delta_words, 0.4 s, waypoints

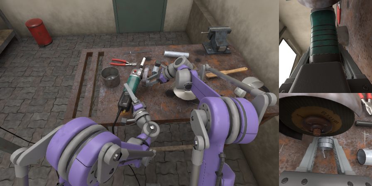R 43 646 553, -68 71 18, 28 2 96, 35. L -65 572 441, -45 -2 89, -5 100 0, 59. Camera 665, 0 80 60, 100 0 0

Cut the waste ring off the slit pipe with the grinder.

R down 6 tipright 1 close 10 L left 1 down 6 near 1 tipaway 1 tipright 1 close 9
